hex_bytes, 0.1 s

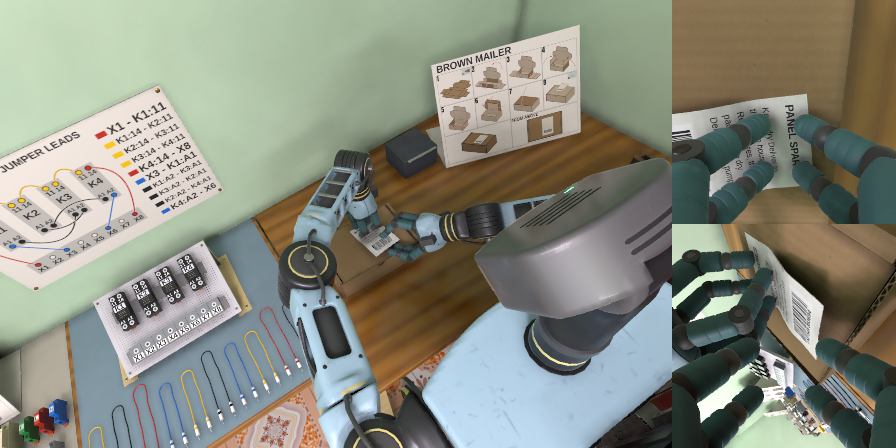R -3 761 519, -87 45 21, 28 79 -54, 36, tips 19 -23 131, 19 28 131, -19 23 131, -19 -23 131. L -71 800 598, -1 100 1, -47 -1 88, 14, tips 19 14 131, 19 -16 131, -19 -15 131, -19 14 131. Base. Camera 888, -14 79 60, 98 18 0

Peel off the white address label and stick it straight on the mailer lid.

8158097D6800800800B86800800800800800800800800800800800800800800800800800800D5D80580D802800800800800800800800800800800800800
